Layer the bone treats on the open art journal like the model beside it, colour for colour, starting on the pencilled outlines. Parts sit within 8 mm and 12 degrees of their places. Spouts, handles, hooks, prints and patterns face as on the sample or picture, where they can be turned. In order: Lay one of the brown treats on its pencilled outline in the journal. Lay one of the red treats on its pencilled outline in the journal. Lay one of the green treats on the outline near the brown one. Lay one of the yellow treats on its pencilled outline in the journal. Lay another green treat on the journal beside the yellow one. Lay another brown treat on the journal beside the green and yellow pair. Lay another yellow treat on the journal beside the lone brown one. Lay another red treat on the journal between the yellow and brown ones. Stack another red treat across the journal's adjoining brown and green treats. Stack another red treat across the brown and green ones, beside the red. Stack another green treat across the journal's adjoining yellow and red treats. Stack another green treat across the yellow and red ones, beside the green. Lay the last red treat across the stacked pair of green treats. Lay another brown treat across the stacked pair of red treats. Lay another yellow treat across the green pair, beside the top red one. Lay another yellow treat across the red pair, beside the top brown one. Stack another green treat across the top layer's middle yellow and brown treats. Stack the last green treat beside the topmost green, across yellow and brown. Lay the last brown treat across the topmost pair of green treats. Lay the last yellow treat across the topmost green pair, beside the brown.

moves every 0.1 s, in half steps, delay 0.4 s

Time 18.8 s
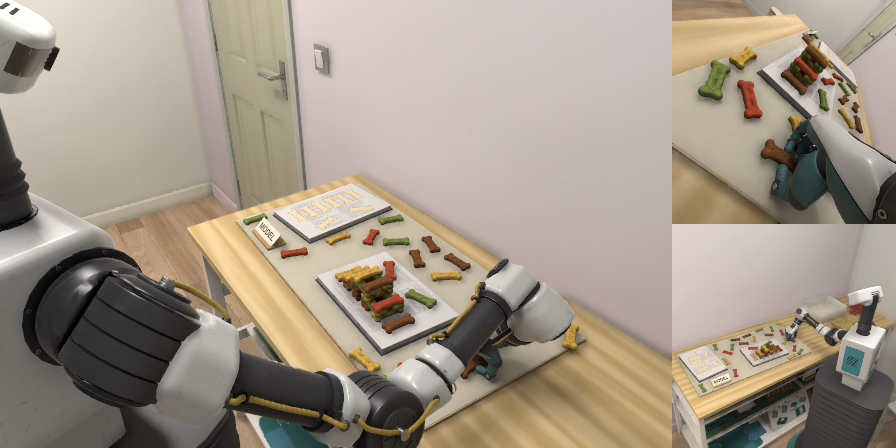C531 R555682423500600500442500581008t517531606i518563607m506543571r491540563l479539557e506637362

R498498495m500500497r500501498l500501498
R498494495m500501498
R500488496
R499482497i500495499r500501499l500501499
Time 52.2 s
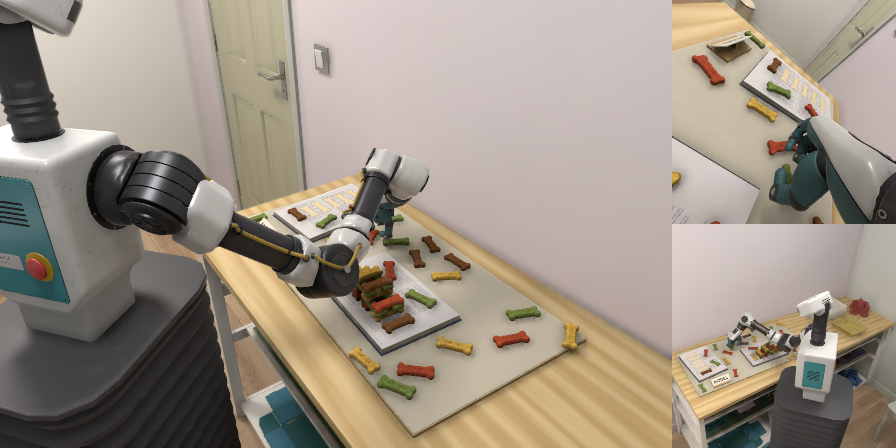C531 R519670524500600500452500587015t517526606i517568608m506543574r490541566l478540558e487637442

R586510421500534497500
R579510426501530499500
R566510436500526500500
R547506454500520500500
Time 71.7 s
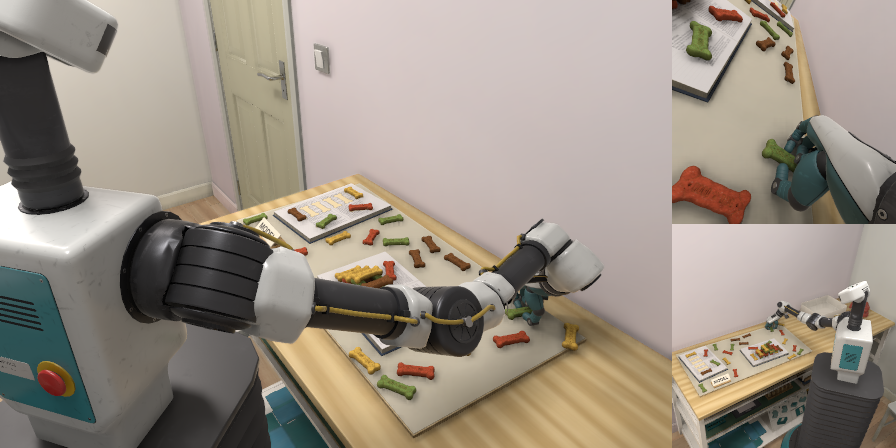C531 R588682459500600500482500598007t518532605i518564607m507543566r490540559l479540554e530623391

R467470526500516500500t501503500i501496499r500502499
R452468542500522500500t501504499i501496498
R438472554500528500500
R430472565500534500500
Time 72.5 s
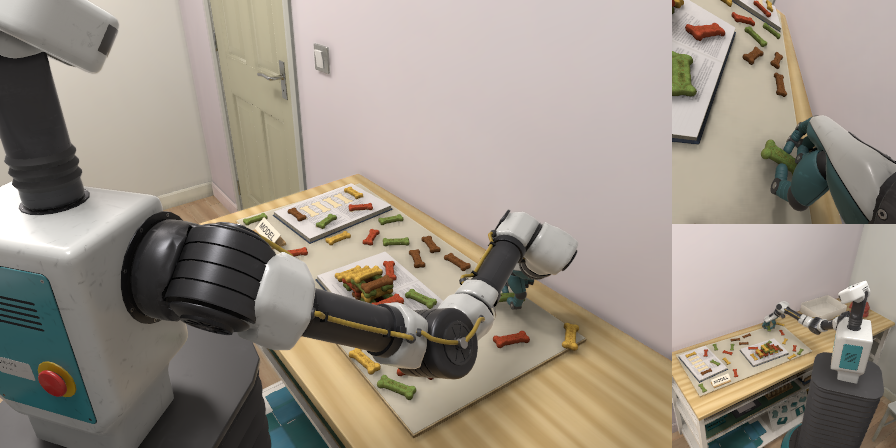C531 R580676466500600499496501600007t518531606i518562608m507544564r490543557l478541552e526631387

R416486580500542500500
R416488580501542499500
R416492580500542497500
R416496577499542499500
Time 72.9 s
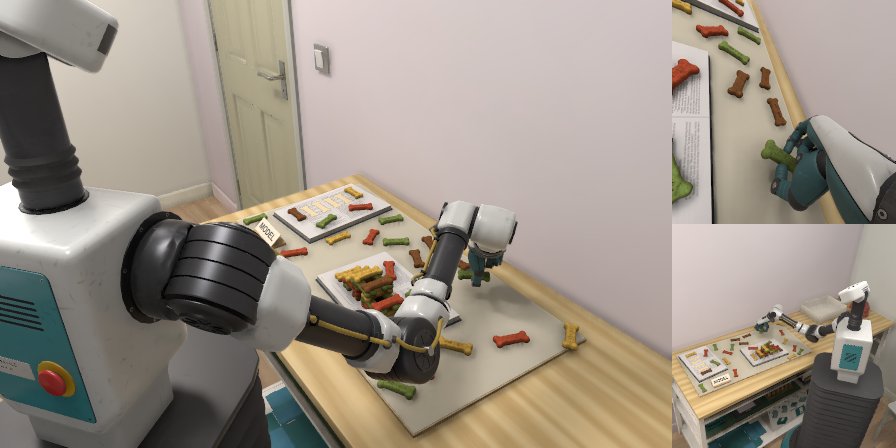C531 R565672481500600500522500597007t518531606i518562608m507544564r490543557l478541552e514639394

R421496571499538499500
R430498565501534499500
R446498551501528499500
R461500535501520499500
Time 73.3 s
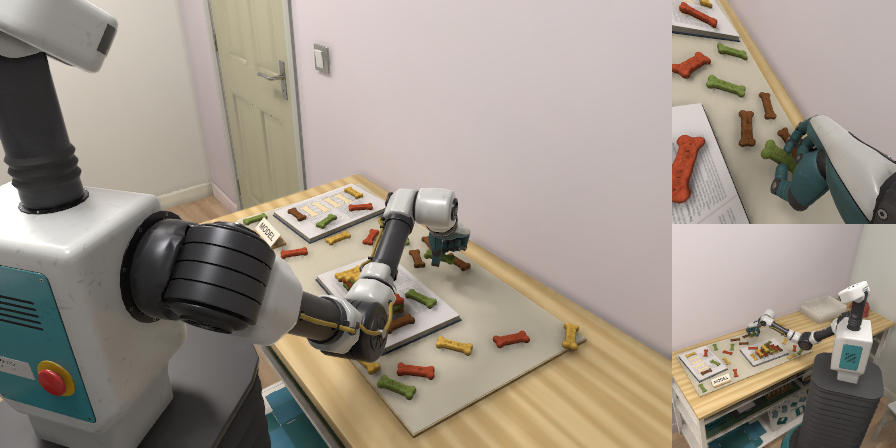C531 R549671497500600500549500587007t518531606i518562608m507544564r490543557l478541552e497641410

R478498518
R489498506500504500500
hold
hold
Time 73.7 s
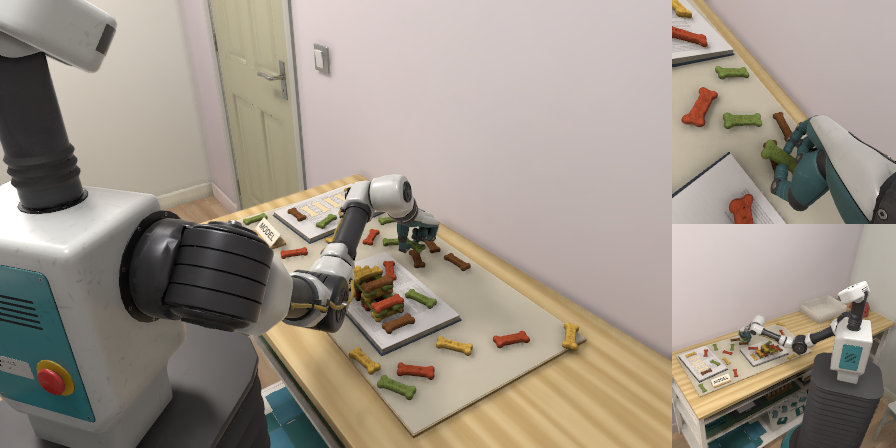C531 R535671510500600500568501573007t518531606i518562608m507544564r490543557l478541552e483636421

hold
B501501499
B505506498
B510514496
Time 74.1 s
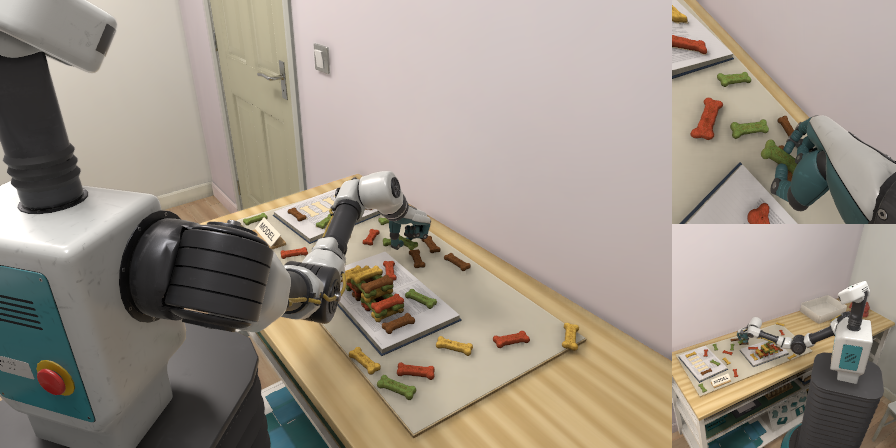C531 R533671512500600500572500570007t518531606i518562608m507544564r490543557l478541552e481634424

B516522494
B521529492
B526536491
B530541489
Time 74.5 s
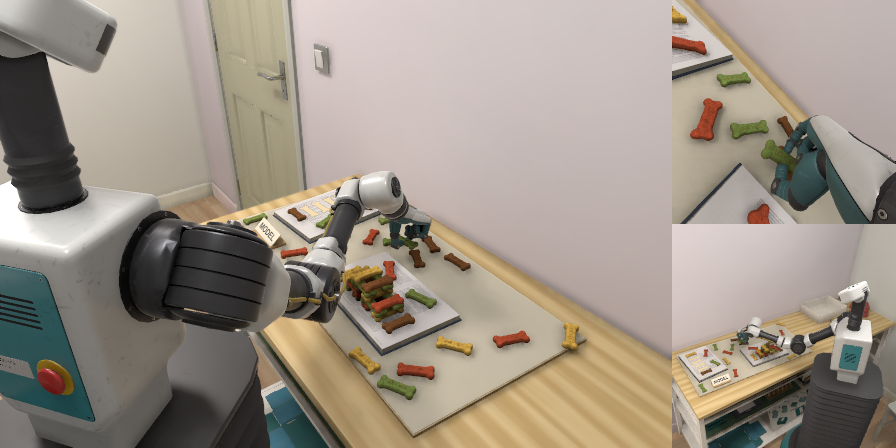C531 R533671513500600500572500569007t518531606i518562608m507544564r490543557l478541552e481634425

B534546488
B537550486
B539553485
B540555485
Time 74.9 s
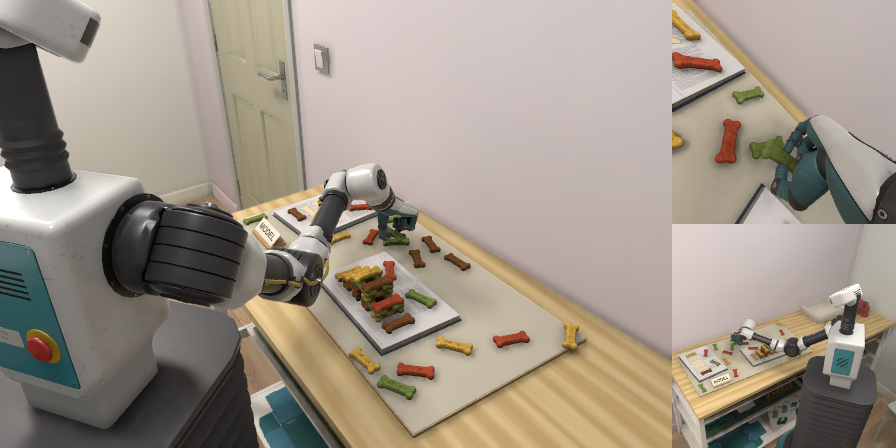C531 R525671524500600500574500568007t518531606i518562608m507544564r490543557l478541552e473634435

B541556485
B543557484
B542555485
B540554486
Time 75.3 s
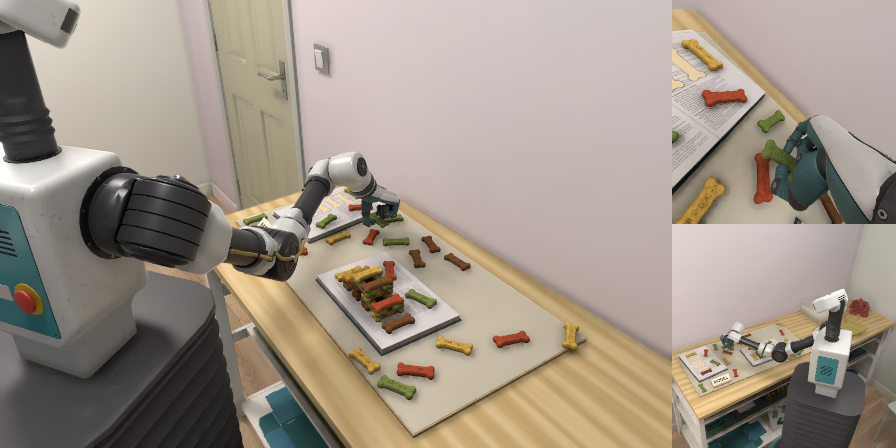C531 R516671542500600500576500565007t518531606i518562608m507544564r490543557l478541552e460634454

B537550486
B534547487
B531542488
B527537490
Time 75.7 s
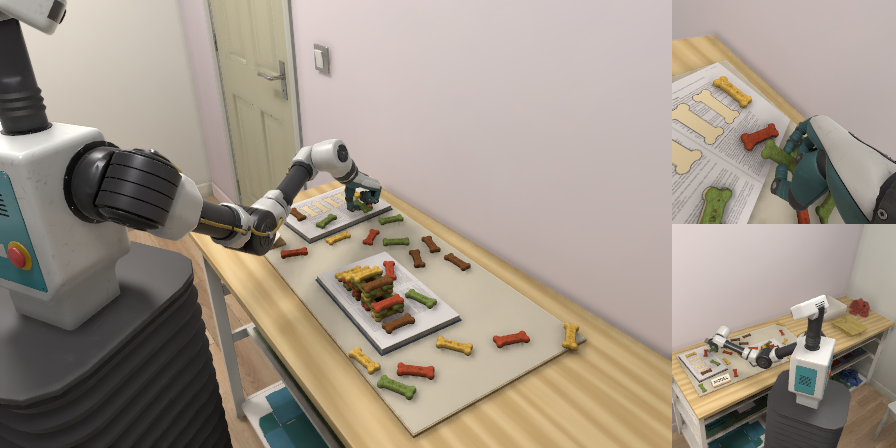C531 R507671562500600500579500561007t518531606i518562608m507544564r490543557l478541552e447634477

B523531492
B517524494
B512517495
B507509497
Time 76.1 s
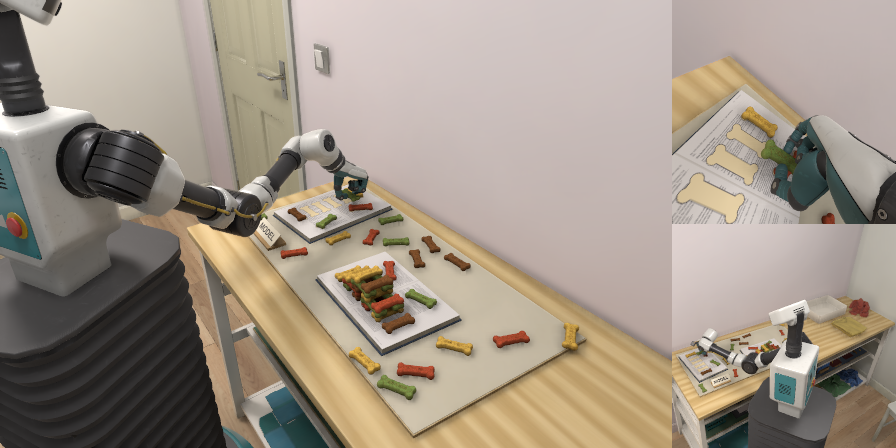C531 R500671578500600500582500558007t518531606i518562608m507544564r490543557l478541552e436635496

hold
hold
hold
hold
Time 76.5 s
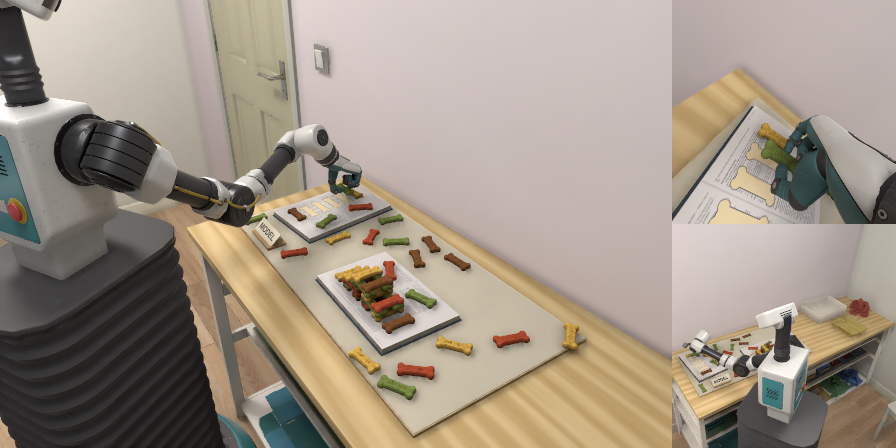C531 R496671586500600499583500556007t518531606i518562608m507544564r490543557l478541552e431635506

hold
R489508509508498488500
R486518514514498478500
R485528512514498478500
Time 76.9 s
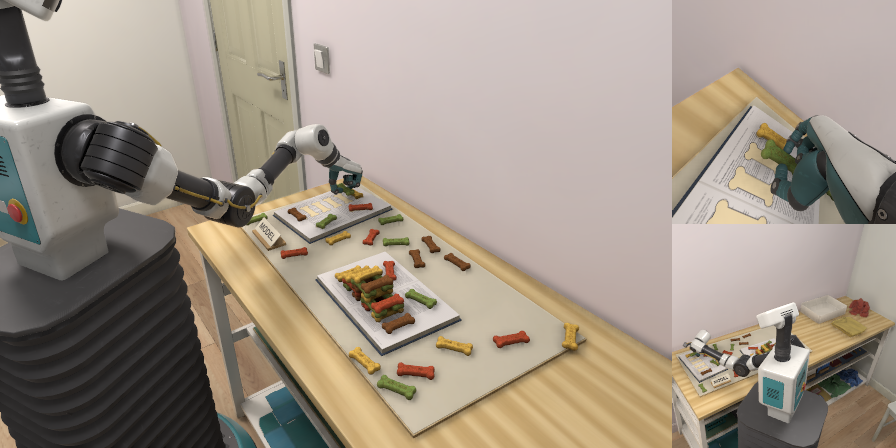C531 R497671586500600500583500556007t518531606i518562608m507544564r490543557l478541552e431635507

R490522508510500485500
R495518504506500492500
R497514501
hold
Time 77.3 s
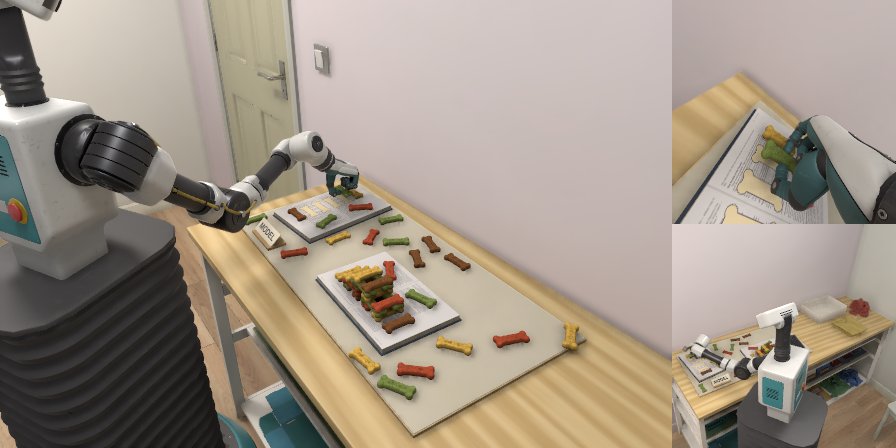C531 R495674588508600505582490557007t518531606i518562608m507544564r490543557l478541552e428637506

hold
hold
hold
Rt500503499
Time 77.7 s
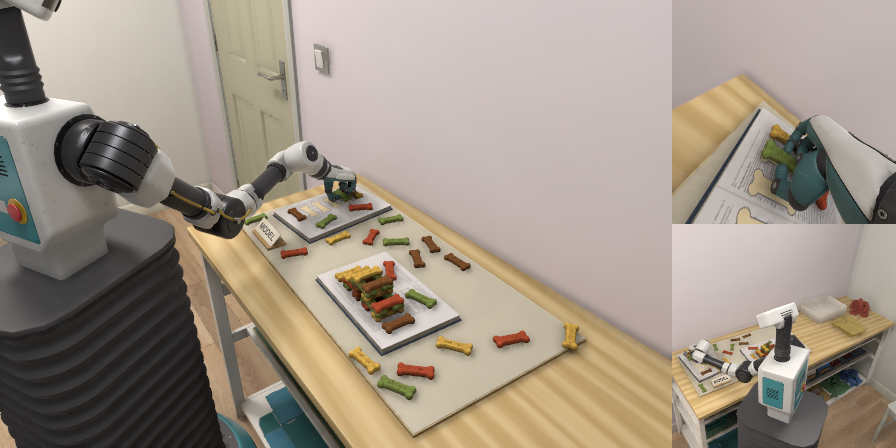C531 R495678589513599509581484557007t518531606i518562608m507544564r490543557l478541552e425640504

R498496499501500503500t500501500i500499500
R498494499t500499500i500501500
R498492499t500497500i500503500
R497490501t500495500i500505500
R499484497497500501500
R506478487492500509500i499503500m500499504r500499502l500499502
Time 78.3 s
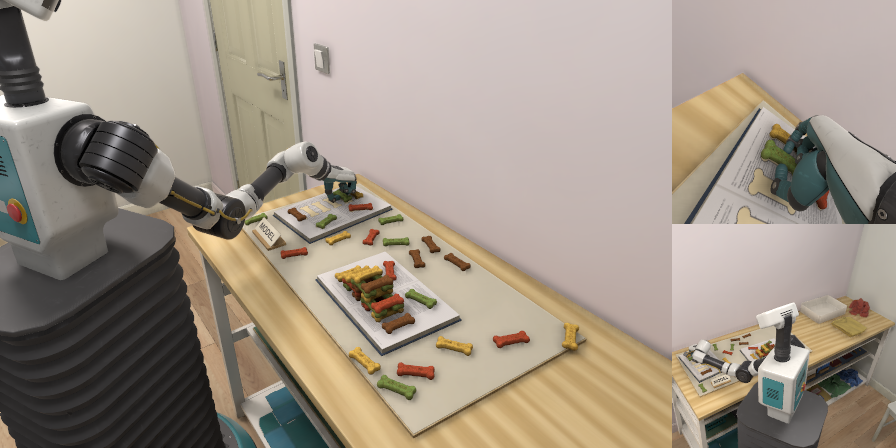C531 R495678589513599509581484556007t518531607i518562608m507544564r490543557l478541552e425640504

R518470476487500520500t499499500m500500506r500497504l500499504
R536468457487500520500m500500506r500497504
R551470438490500515500m500500505r500498504l500500503
R561480418m500500504r500500502
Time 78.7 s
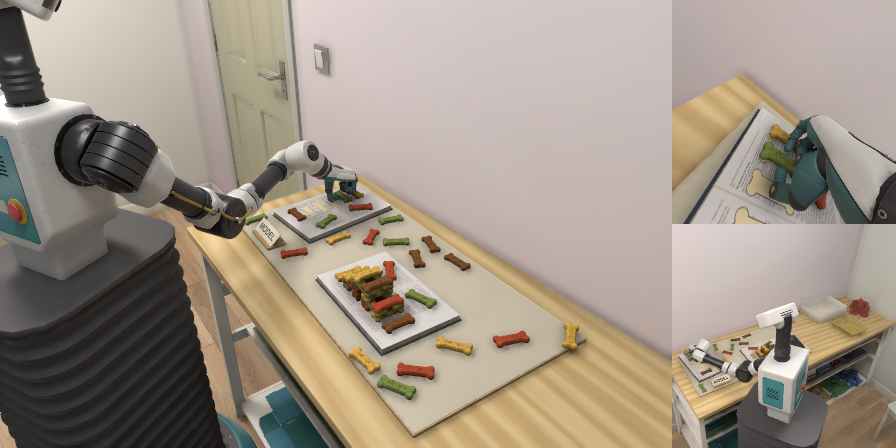C531 R495677589512599508581486557014t518526607i518567608m507544564r490543557l478541552e425640504

R570484409r500500502l500500502
R573490404r500500502
R575492406r500500502
R575494406r500501502l501499502
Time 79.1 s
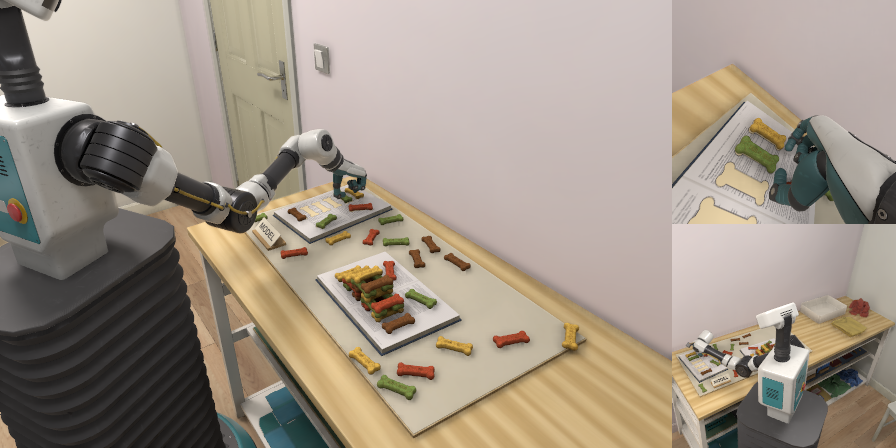C531 R501672581501600501582499557016t517525607i517568608m507544571r490539562l478540556e433637503

R575496406
R575498406l501499501
R576498404
R576500404
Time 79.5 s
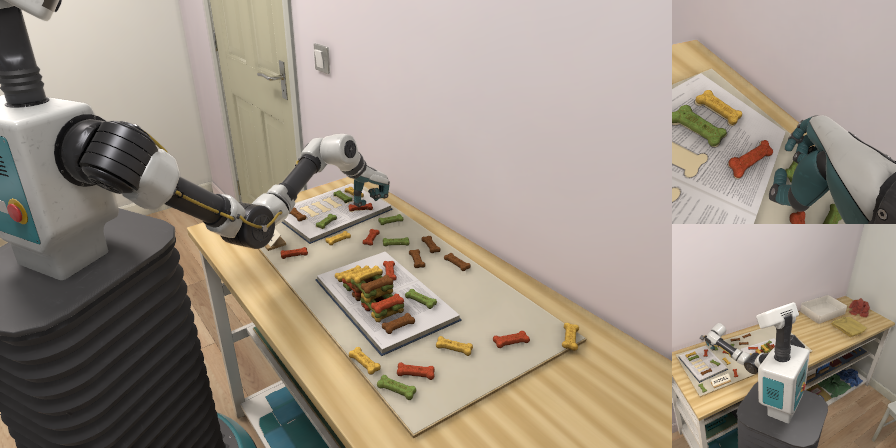C531 R516670563500600500582500557016t517525607i517568608m507544574r490540564l478540558e444641491

R576502404
R574504407
R574504407
R575506406
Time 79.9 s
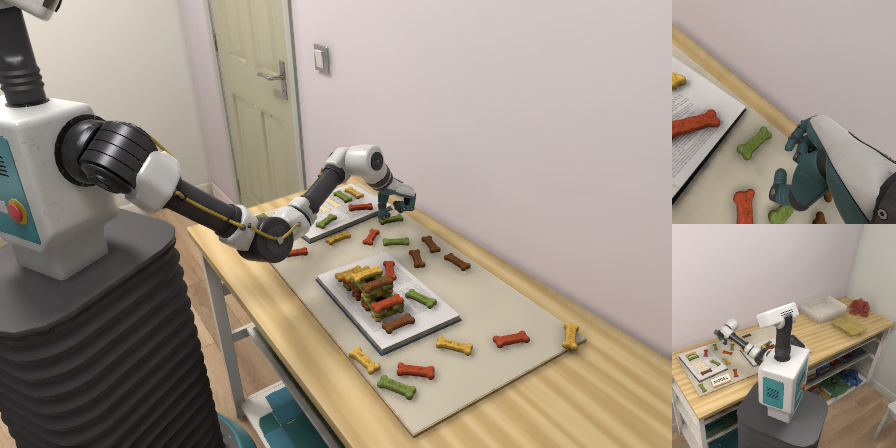C531 R531671545499600500582500557016t517525607i517568608m507544574r490540566l479539560e455641476

R573508405
R566508414
R556508427
R540504447
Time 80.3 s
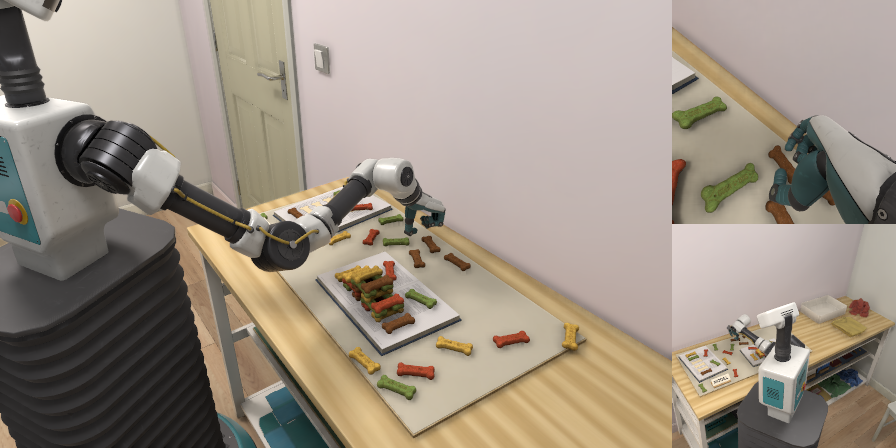C531 R546672526499600500582500557016t517525607i517568608m507544574r490540566l479539560e465636462

R523502465
R509498482
hold
hold
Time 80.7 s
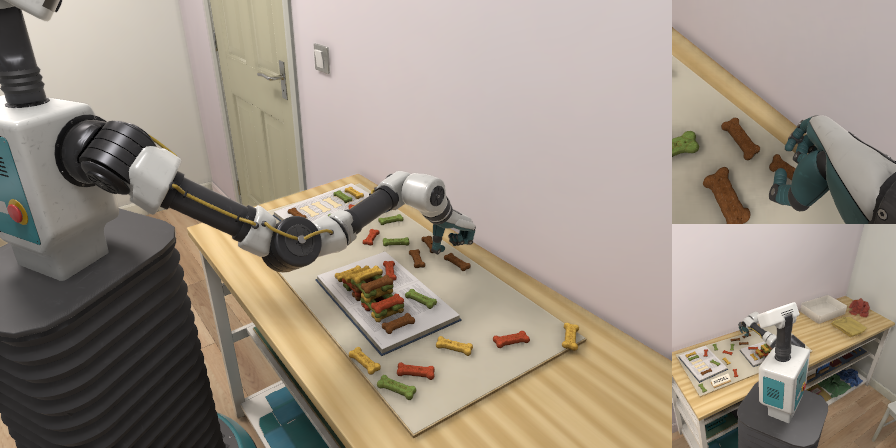C531 R560675510499600500582501557016t517525607i517568608m507544574r490540566l479539560e471629455

hold
R496508499498502499500
R494520501
R494528501
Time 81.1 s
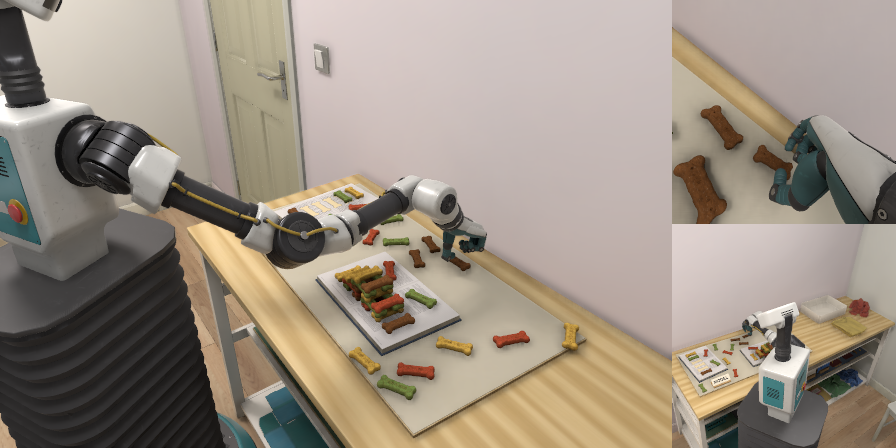C531 R564675505499600500582500557016t517525607i517568608m507544574r490540566l479539560e472627454

R496526502
R496520499
R496512499
hold
hold
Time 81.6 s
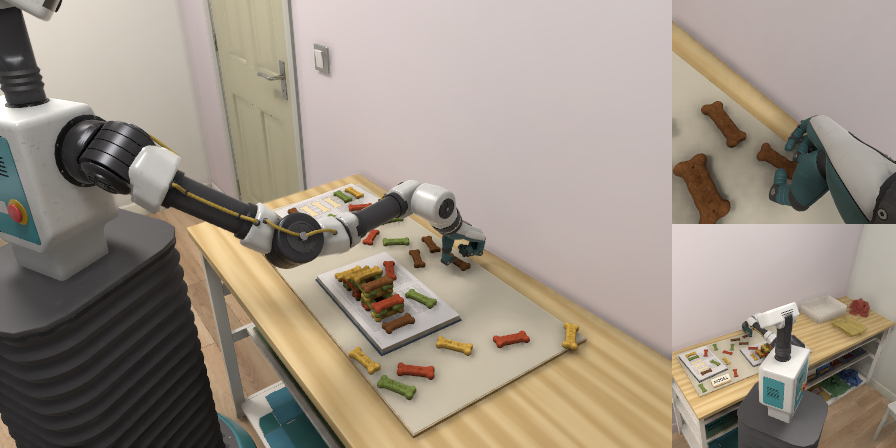C531 R564679505500600500583501556016t517525607i517568608m507544574r490540566l479539560e472628456

Rt500505500i500495501
hold
hold
Ri501495500
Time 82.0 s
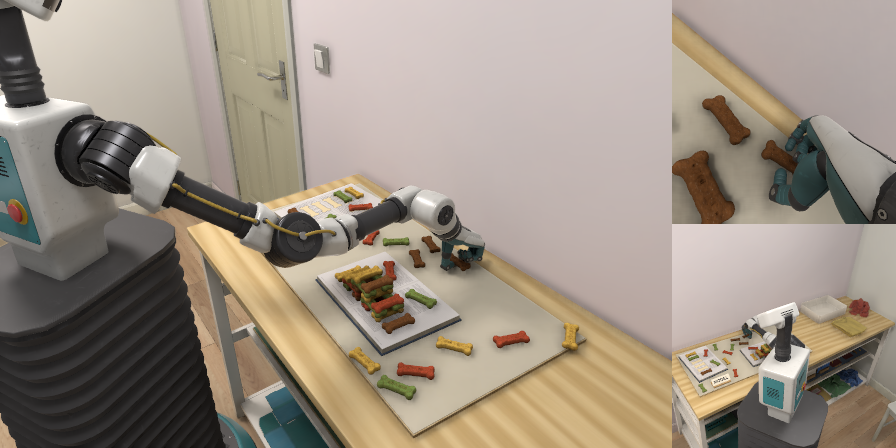C531 R564682505500600500583500556016t517525607i517568607m507544574r490540566l479539560e471629457

Rt501501500i501495500
Rt501502500i501495500
Rt500499499i500499499
Rt500502498i500497498m500500498r500500498l500500498
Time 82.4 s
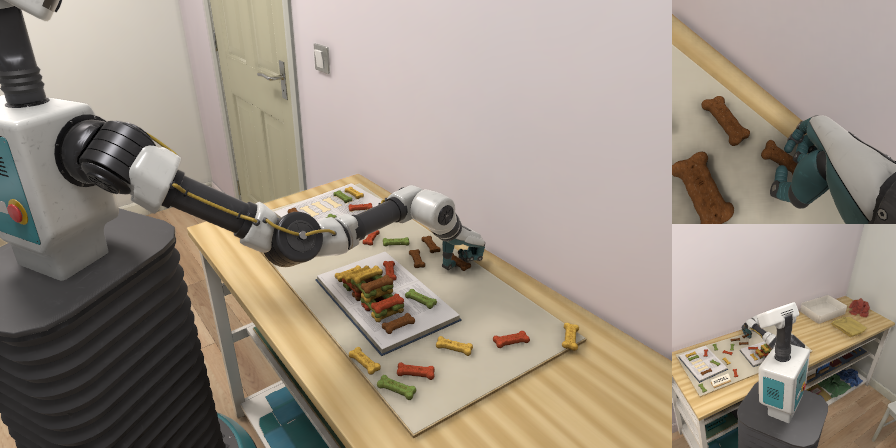C531 R564682506500600500583500556010t517530607i517565608m507544574r490540566l479539560e471629457

Rm500500497r500500497
Rt500503499i500496499m500500497l501500497
R495500497m500500497r500500497
Rm500500497r500500497l501500497
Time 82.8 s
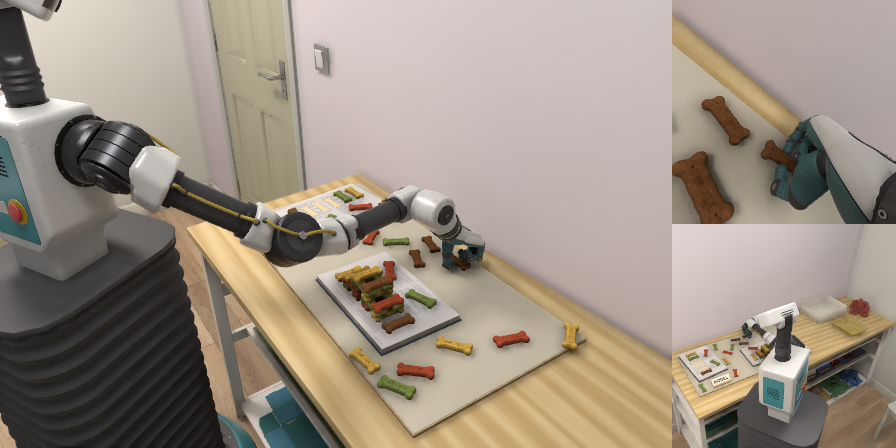C531 R564682506500600500583500556008t518530607i518563608m507544574r490540566l479539560e471629457

Rt500503499m500500497
Ri501496499m500500497r500500497l500500498
R495498497
R495496497500502500500m500500497r499501498l500501498
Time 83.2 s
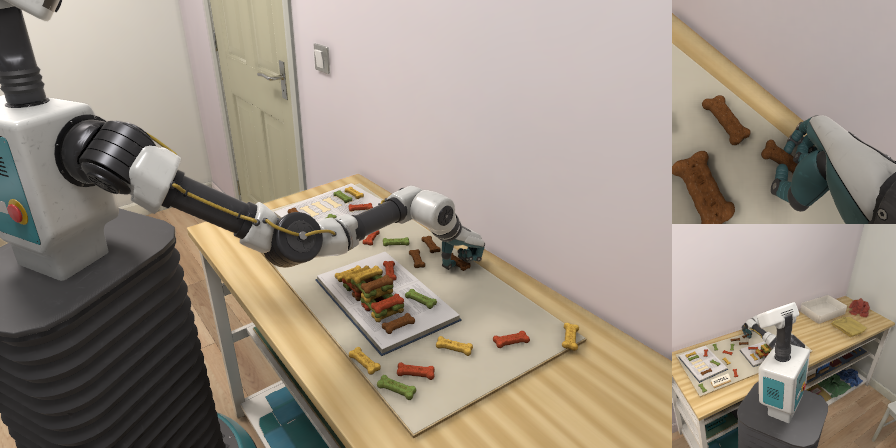C531 R564682506500600500583500556007t518531606i518562607m507544570r491540562l479539557e471629457

R494490498
R493486500
R487476508r500502499l500501499
R477468521
